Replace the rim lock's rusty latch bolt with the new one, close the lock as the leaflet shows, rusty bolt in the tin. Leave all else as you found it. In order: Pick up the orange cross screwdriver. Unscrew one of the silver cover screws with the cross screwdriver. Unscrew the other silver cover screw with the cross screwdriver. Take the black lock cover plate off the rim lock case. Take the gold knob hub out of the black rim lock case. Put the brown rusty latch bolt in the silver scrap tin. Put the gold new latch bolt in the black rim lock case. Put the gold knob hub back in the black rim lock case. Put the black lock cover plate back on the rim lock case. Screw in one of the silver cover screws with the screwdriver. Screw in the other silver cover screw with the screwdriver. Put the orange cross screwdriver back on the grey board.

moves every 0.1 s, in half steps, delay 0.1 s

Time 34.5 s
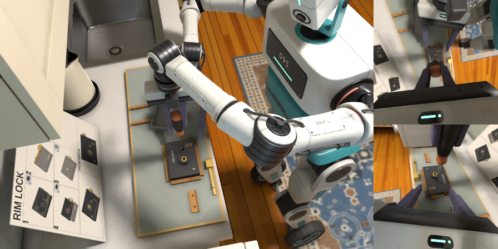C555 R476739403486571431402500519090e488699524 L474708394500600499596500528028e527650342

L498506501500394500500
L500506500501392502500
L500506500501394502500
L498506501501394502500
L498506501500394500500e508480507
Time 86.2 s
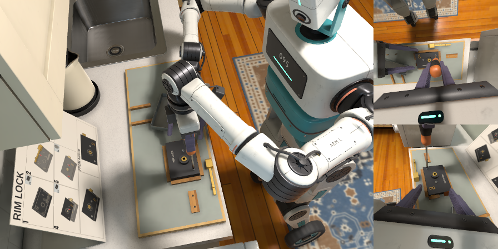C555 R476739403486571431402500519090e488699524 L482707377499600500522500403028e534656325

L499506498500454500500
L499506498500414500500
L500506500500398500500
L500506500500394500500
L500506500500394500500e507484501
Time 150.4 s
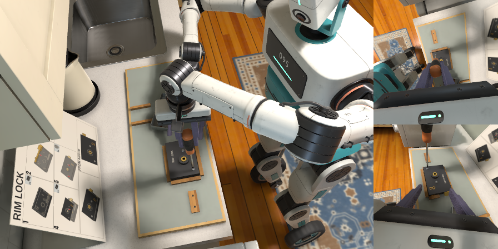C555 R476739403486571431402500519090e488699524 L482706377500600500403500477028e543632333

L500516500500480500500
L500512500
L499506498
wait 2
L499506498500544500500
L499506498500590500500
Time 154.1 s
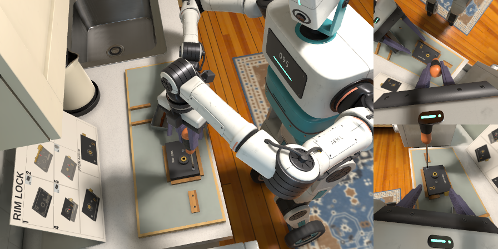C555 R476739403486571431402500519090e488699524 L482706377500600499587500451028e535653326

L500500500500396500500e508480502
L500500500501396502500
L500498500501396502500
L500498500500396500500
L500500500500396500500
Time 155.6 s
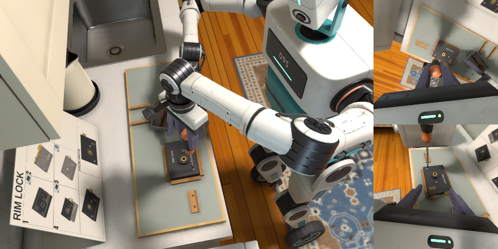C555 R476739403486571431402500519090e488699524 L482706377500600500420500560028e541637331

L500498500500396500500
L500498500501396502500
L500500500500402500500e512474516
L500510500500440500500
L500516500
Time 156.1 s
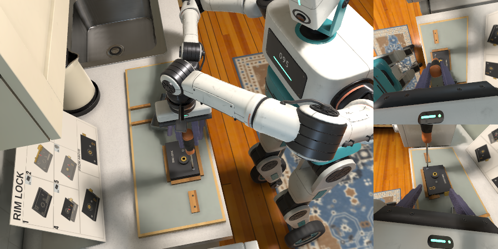C555 R476739403486571431402500519090e488699524 L482706377500600500404500471028e543631334

L502512499500498500500
hold
hold
hold
L499506498499546498500
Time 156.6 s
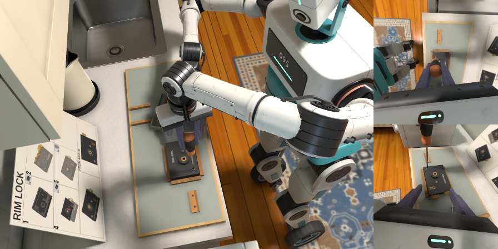C555 R476739403486571431402500519090e488699524 L482708377499600501405500468028e544631334

L499506498499590498500
L499506498500604500500
L499506498500606500500
L499506498500606500500
L499506498500606500500e493522488
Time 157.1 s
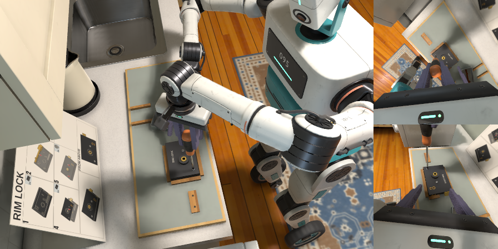C555 R476739403486571431402500519090e488699524 L482708377501600500418500557028e540638330

L499506498500606500500
L499506498500606500500
L499506498500606500500
L499506498500606500500
L497506499502606499500e495520491
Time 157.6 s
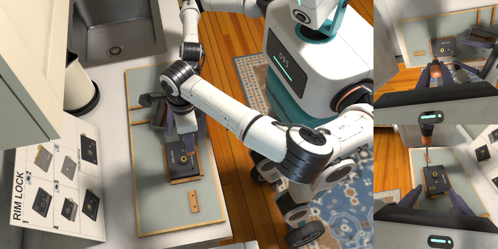C555 R476739403486571431402500519090e488699524 L482708377501600500503500600028e538644328

L497506499502606499500
L498506501500608500500
L498506501501608502500
L499506498503606501500
L497506499502606499500
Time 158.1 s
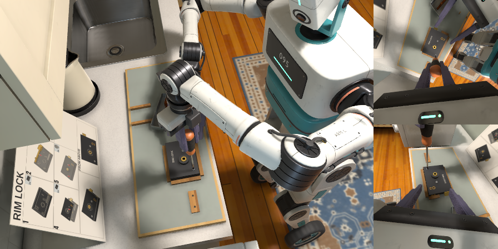C555 R476739403486571431402500519090e488699524 L482708377501600499586500551028e536649326

L498506501502606499500e496516493
L498506501502606499500
L498506501502606499500
L498506501502606499500
L500506500502606499500
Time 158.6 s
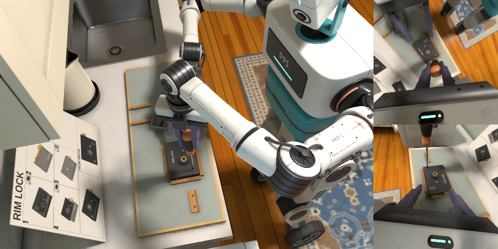C555 R476739403486571431402500519090e488699524 L482708377500600499589499455028e534653326

L500506500502606499500
L500506500502606499500e498512497
L500504500502600499500
L500496500502562499500
L500488500502516499500
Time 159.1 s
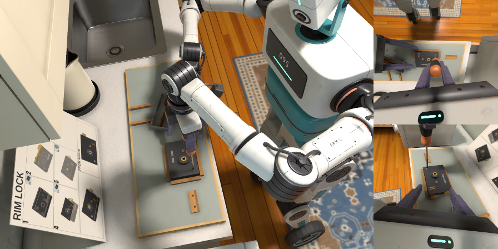C555 R476739403486571431402500519090e488699524 L482708377499600499524500403028e534656325

L500488500500460500500
L500494500500416500500
L500500500500400500500
L500500500500396500500
L500500500501396502500e506478503
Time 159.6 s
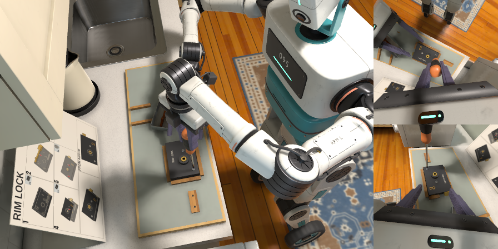C555 R476739403486571431402500519090e488699524 L482706377500600499582499443028e534654326

L500498500501396502500
L500498500501396502500
L500500500500396500500
L500500500500396500500
L500500500500396500500
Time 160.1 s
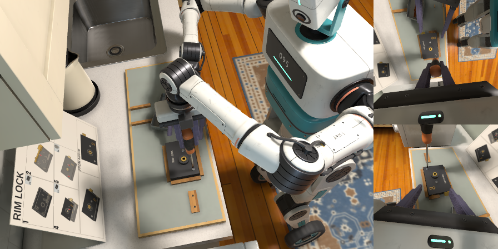C555 R476739403486571431402500519090e488699524 L482706377500600500592500538028e536649326

L500500500501396502500e509478504
L500498500501396502500
L502498499500396500500
L500500500500396500500
L498500501500396500500
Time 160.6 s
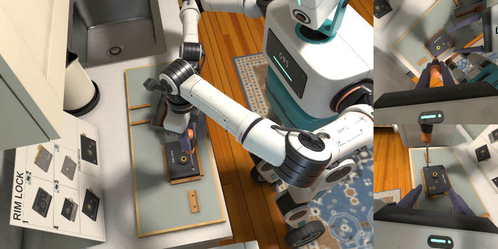C555 R476739403486571431402500519090e488699524 L482706377501600500517500599028e538644328

L501500502500398500500e509476508
L500500500498396501500
L500498500498396501500
L500498500500396500500
L500500500500396500500
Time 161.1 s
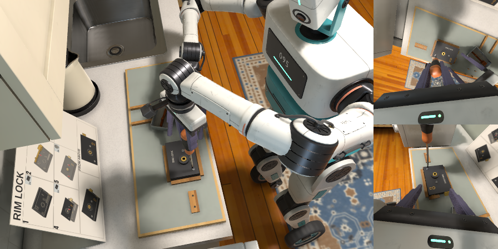C555 R476739403486571431402500519090e488699524 L482706377500600500426500568028e541638330

L500500500501396502500
L500500500501396502500e513472515
L500498500500396500500
L500500500500404500500
L500508500500442500500
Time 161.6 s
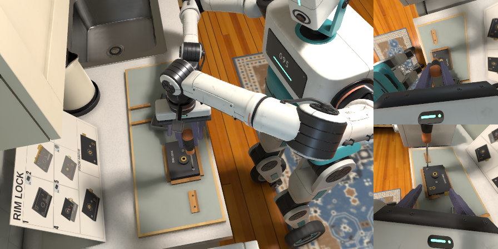C555 R476739403486571431402500519090e488699524 L482706377499600501403500476028e544631334

L502516499500480500500
L500512500
L500506500
hold
hold
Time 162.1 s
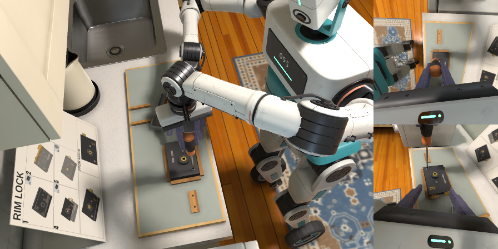C555 R476739403486571431402500519090e488699524 L482708377499600500405500467028e544631334

L499506498500546500500
L499506498499590498500
L499506498499604498500
L499506498500606500500
L499506498500606500500
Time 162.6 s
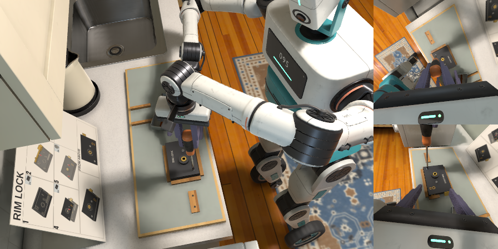C555 R476739403486571431402500519090e488699524 L482708377500600500408500539028e541636331

L499506498500606500500e492522486
L499506498502606499500
L499506498500606500500
L499506498500606500500
L497506499502606499500
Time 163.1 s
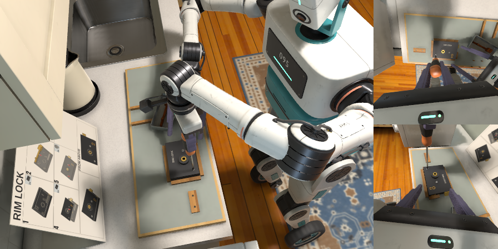C555 R476739403486571431402500519090e488699524 L482708377501600500483501599028e539642328

L497506499502606499500e495520491
L497506499503606501500
L500506500501608502500
L498506501500608500500
L497506499502606499500
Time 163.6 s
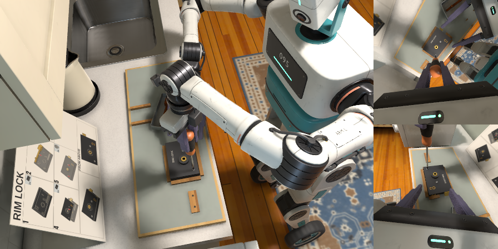C555 R476739403486571431402500519090e488699524 L482708377501600499574500567028e537648327

L497506499502606499500
L498506501503606501500e498516492
L498506501502606499500
L498506501502606499500
L500506500502606499500
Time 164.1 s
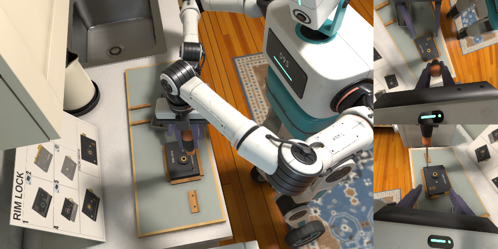C555 R476739403486571431402500519090e488699524 L482708377500600498596499474028e535652326

L500506500502606499500
L500506500502606499500
L498506501502606499500e497516495
L498504501502600499500
L500496500502562499500
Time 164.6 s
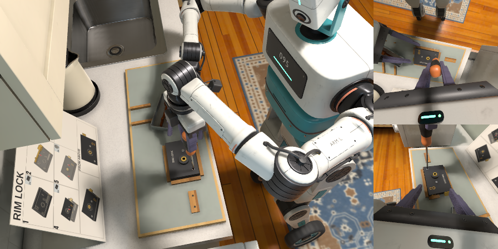C555 R476739403486571431402500519090e488699524 L482708377499600499531499405028e534656325

L500488500502514499500
L500488500500460500500
L500494500500418500500
L500500500501400502500e507482501
L500500500501396502500
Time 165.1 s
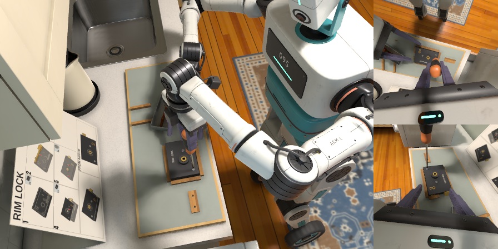C555 R476739403486571431402500519090e488699524 L482707377500600500569500427028e535654326

L500498500500396500500
L500500500500396500500
L500500500501396502500
L502500499501396502500e508480502
L502500499500396500500
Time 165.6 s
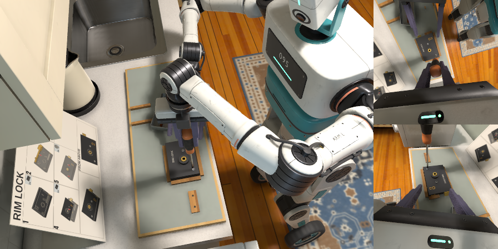C555 R476739403486571431402500519090e488699524 L482707377500600500598500519028e536649326

L500498500500396500500
L498498501501396502500
L500500500501396502500e509478504
L500500500500396500500
L500498500500396500500
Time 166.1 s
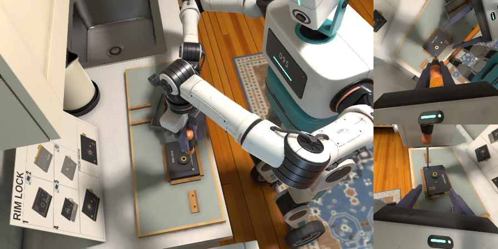C555 R476739403486571431402500519090e488699524 L482706377501600500537500593028e538644328

L500500500500396500500
L502500499500396500500
L500498500498398501500e510474510
L501500502500398500500
L501500502501396502500
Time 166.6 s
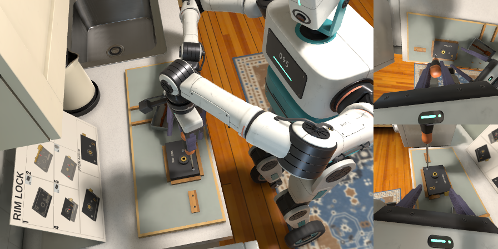C555 R476739403486571431402500519090e488699524 L482706377501600501442500581028e540639330

L499500498500396500500
L499498498500396500500e510472517
L500498500500396500500
L501498502498396501500
L500502500500404500500
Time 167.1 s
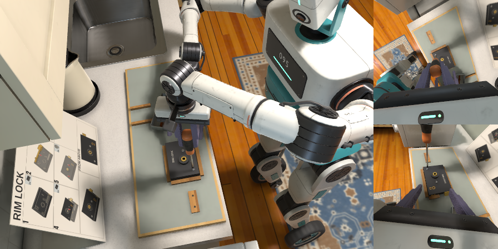C555 R476739403486571431402500519090e488699524 L482706377500600500400500494028e543632334

L500510500500440500500
L500516500
L500512500500498500500
hold
hold
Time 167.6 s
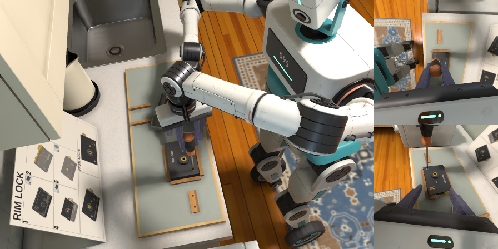C555 R476739403486571431402500519090e488699524 L482708377500600500405500468028e544631335

L499506498500542500500
L499506498500586500500
L499506498500600500500
L499506498500600500500
L499506498500600500500
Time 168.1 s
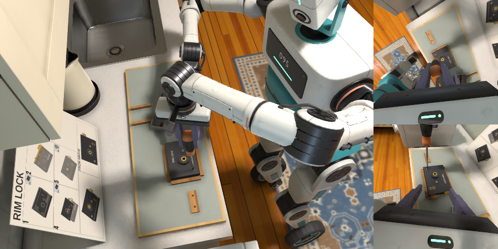C555 R476739403486571431402500519090e488699524 L482708377500600500407500536028e542636331

L499506498500602500500e491520489
L499506498500602500500
L497506499500602500500
L497506499500602500500
L499506498502600499500
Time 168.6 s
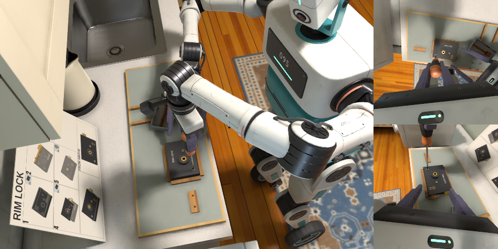C555 R476739403486571431402500519090e488699524 L482708377501600500476501597028e539641329

L499506498503600501500
L497506499503594501500
L498506501500560500500
L498506501501524502500
Le503498498
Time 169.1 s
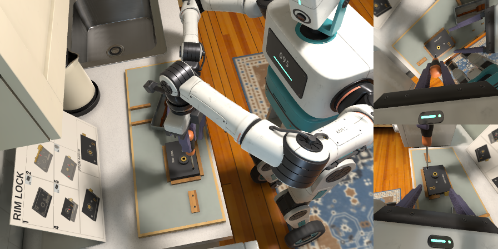C555 R476739403486571431402500519090e488699524 L482708377501600499537500593028e537645327

hold
hold
L498506501500542500500
L498506501500580500500
L498506501502592499500
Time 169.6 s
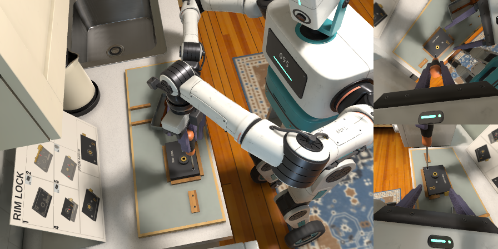C555 R476739403486571431402500519090e488699524 L482708377501600499562500579028e537646327

L497506499503588501500
L498506501503558501500
L498506501
hold
hold
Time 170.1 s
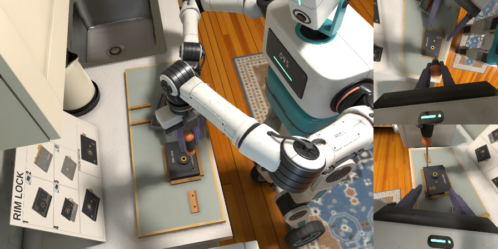C555 R476739403486571431402500519090e488699524 L482708377501600499587500548028e536649327

L498506501501502502500
L498504501501498502500
L498496501
L497484504503498501500
L492470514503484501500
L488466527501470502500
